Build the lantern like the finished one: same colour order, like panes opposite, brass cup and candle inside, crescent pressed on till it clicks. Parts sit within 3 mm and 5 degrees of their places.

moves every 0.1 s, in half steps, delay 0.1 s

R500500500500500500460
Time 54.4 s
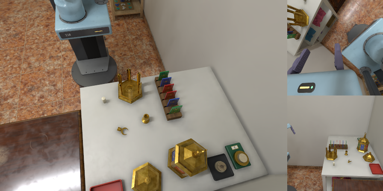C562 R434603425494590457410514540072e377520489

R507502496500502500460
R518506486502506499460
R538514473505510495460
R558524462508514494463
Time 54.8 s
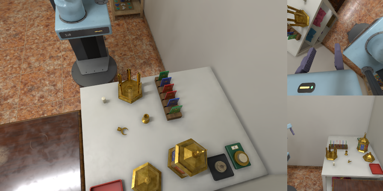C562 R438605422494591459412514544039e383518484

R573532453510518492500
R581534447510522492500
R584536444511522491500
R586536444511522491500
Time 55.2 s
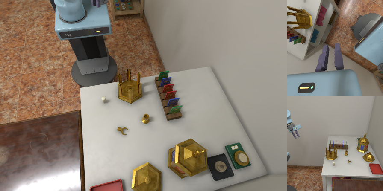C562 R455612411493594467420515558016e404517466

R581536445511522491500
R584536444511522491500
R584536444511522491500
R586536444511522491500
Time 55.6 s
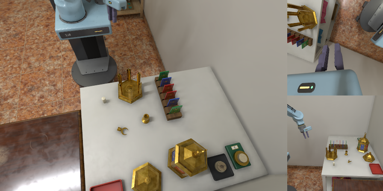C562 R473620400495597477432514572016e422522449

R584536444511522491500
R584534444511522491500
R584534444511522491500
R585534446511520491500
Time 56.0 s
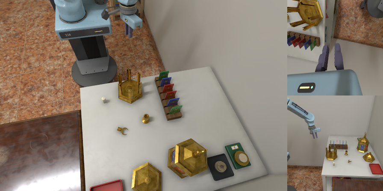C562 R492628387498599486446511583016e437532434

R586536444511522491500
R586536444511522491500
R585536446511522491500
R583534446511522491500
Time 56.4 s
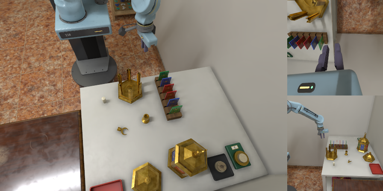C562 R510636376503600494461506592016e450547420

R584534444511522491500
R581534445510520492500
R565536458508516494500
R540538474503510495500
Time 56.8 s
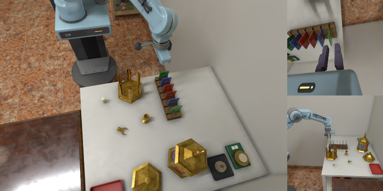C562 R527644365507600501475501597016e461566410

R518528488501506496500
hold
hold
hold
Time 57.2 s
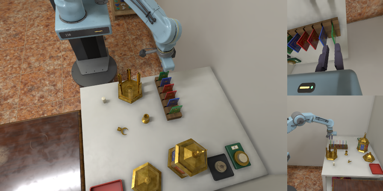C562 R529647363509600502478500597016e462570409

hold
R502512501
R506524502
R508536500
R509536498
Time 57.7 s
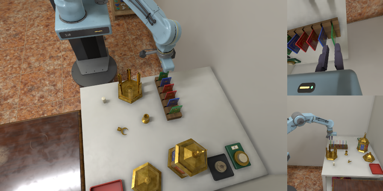C562 R530651364509600502478500597016e464573408

R505534497
R503528497
R501514496
R501504498
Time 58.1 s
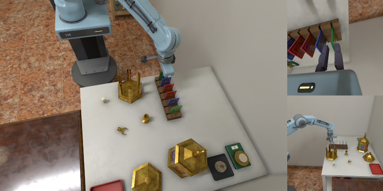C562 R531657363509600502478500597016e465576407

hold
R500502500502498501484
hold
R500500500500500500500
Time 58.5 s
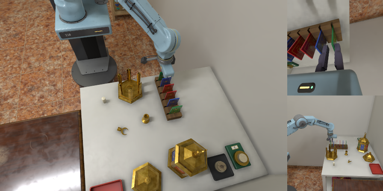C562 R531658363509600502477500597011e465577407

hold
hold
hold
hold
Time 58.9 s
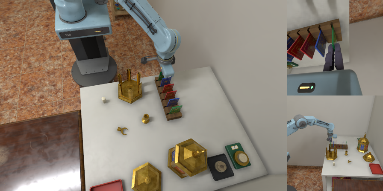C562 R531657363509600502477500597002e465577407

hold
R500486500
R500466500
R500436500
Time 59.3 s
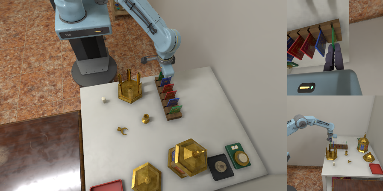C562 R531655363509600502477500597002e464575407

R498412499
R498398493498496499500
R495400486494492498500
R489426470489482495500
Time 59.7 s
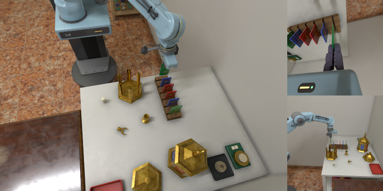C562 R531636362509600501475501597002e462568410

R485454455484474491500
R483482448480470488500
R483496448478470488500
R483502448478472490500
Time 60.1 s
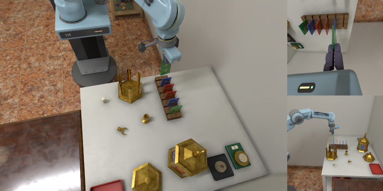C562 R528628354515599492460513591002e457564408

R483502448477472492500
R483502448477470492500
R483500448477472492500
R483502448477474494500
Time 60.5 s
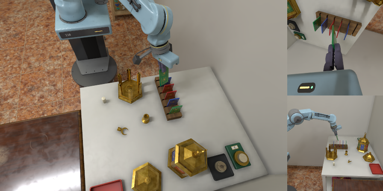C562 R524628342525595481443531576002e451562404

R483502448475472493500
R482502445472472495500
R482500445472474495500
R481500447472476497500
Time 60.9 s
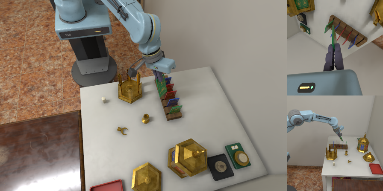C562 R520629329535588468430547553002e443563398

R482500445470478496500
R481500447469478498500
R481500447469478500500
R480500445469478500500
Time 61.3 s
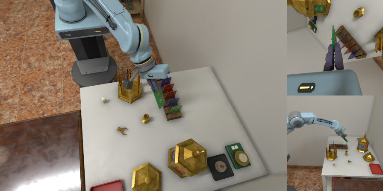C562 R516629318544579457423558528002e437564394

R482502445469480500500
R482500445468482502500
R482498445466482503500
R482500445466484503500
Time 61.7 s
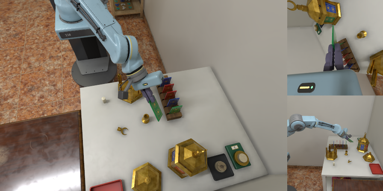C562 R512629306550568446420561502002e433569389

R479500447466486503500
R479500447465486505500
R480500445465488507500
R482498445463490507500
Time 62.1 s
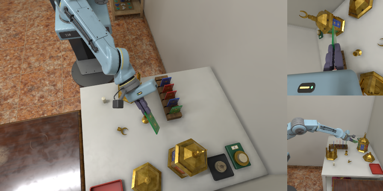C562 R508629295554556437420556481002e430572386

R481500447462492508500
R479498447464492509500
R479500447464494511500
R478500444464496511500e519540493
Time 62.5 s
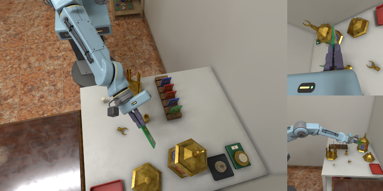C562 R503629282556539427418541460002e433581383

R483498448464498511500e519546491
R477498446466500511500e520552489
R479498449465500513500
R481498449465500513500
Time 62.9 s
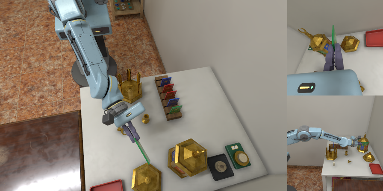C562 R499628271554524420416521450002e437592381

R480498451465502513500
R484500460472502511500
R490502475479500507500
R493502486
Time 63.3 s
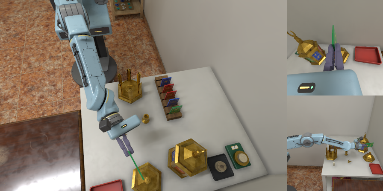C562 R496628262552511416415504448002e438604378

hold
R500500500500502500500
hold
hold
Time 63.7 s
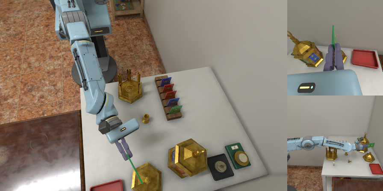C562 R495629260552508415415500448002e438608378

hold
R500504500
R500514500e498514499
R500530500e498530499
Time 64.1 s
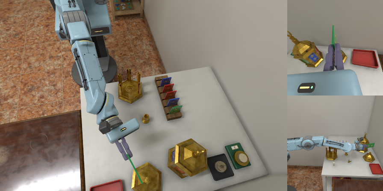C562 R495629260552508415415500448002e438608378

R500544500e500542500
R500552500e500550500
R500552500e500550500
R500548500e500548500
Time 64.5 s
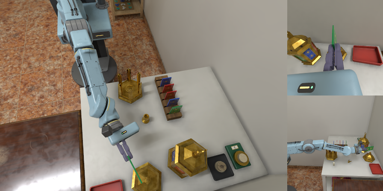C562 R495640260552508415415500448002e438617378

R500542500e500544500
R500542500e500544500
R500542500e500544500
R500544500e500544500
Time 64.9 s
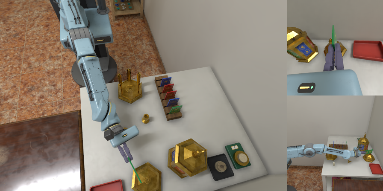C562 R495650260552508415415500448002e438629378

R500538500e500540500
R500528500e500532500
hold
hold
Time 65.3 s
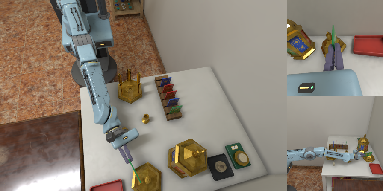C562 R495657260552508415415500448002e438635378

hold
hold
hold
R504502499498500499500
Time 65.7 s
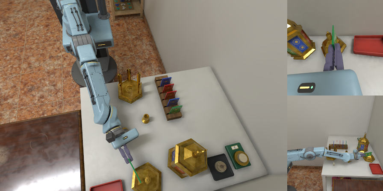C562 R495656260552508415415500448002e438635378

R509506498497500497500
R511508497497500497500
R511506497495500497500
R512504501
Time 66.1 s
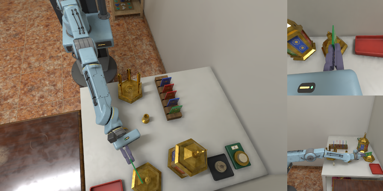C562 R497657260552505415415501448002e438642377

R511504505
R511500507
R509500506
R508500508
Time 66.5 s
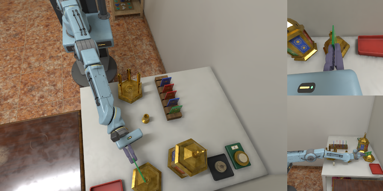C562 R499658261552504415414501448002e440642378

R508498510
R508500510
R508500510
R508500510
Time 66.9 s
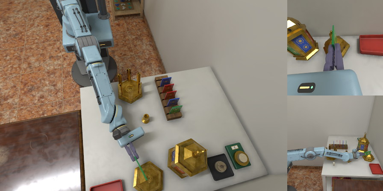C562 R501658263552504415414501448002e442637379

R506502508
hold
R498500499
hold
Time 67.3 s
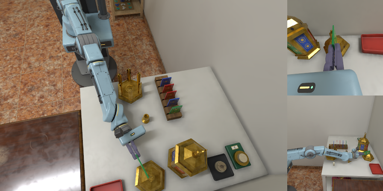C562 R502658264552504415415501448002e442636380

hold
hold
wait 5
R501498496500496500500
R500498492500494500500
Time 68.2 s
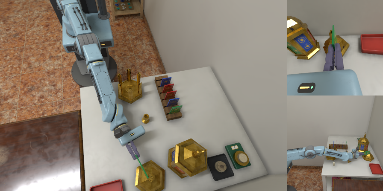C562 R502658264553504415415501447002e442637379

R499498487500492500500
R499498489500490500500
hold
hold
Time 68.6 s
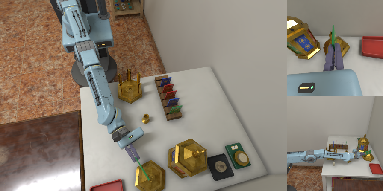C562 R501657261557504418418501443002e438645377

R502498501
R501500498
hold
hold
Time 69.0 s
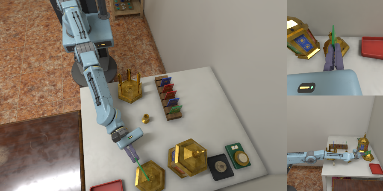C562 R501657261557504418418501443002e438647377

hold
R503500503
R507500506
R509498506
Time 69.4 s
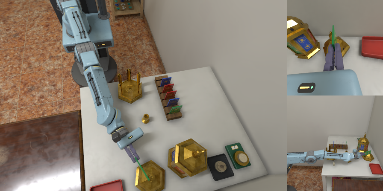C562 R502657262557504418418501443002e439645378

R508500508
R508500508
R508498508
R508500508
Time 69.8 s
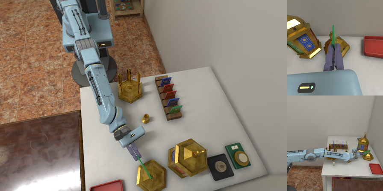C562 R503657263557504418418501443002e440641378

R508500508
R505500505
hold
R502500501
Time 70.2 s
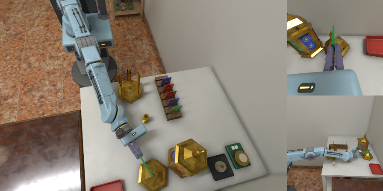C562 R504657265557504418418501443002e441639379

hold
hold
hold
R489492503503494503500
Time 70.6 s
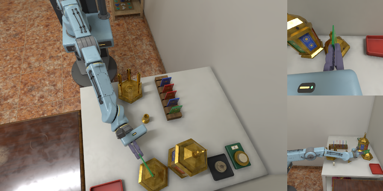C562 R505657265557504418418501443002e441639379

R479486507507488506500
R477480508507488506500
R486488507509488506500
R490488506509488505500
